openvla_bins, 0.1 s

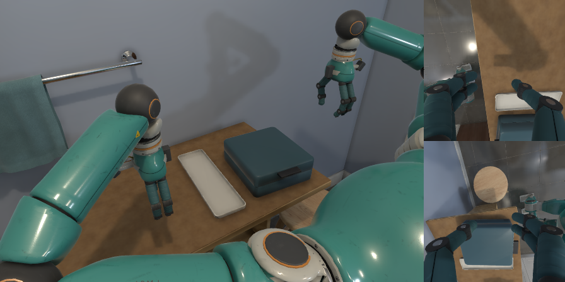R 365 -108 840, 4 82 58, 39 52 -76, 60, tips 0 -39 145, 12 38 146, -12 38 147. L -119 127 600, 2 80 60, -40 -55 74, 60, tips 0 39 146, 12 -37 147, -12 -38 147. Camera 593, -5 -84 -54

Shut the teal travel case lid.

done
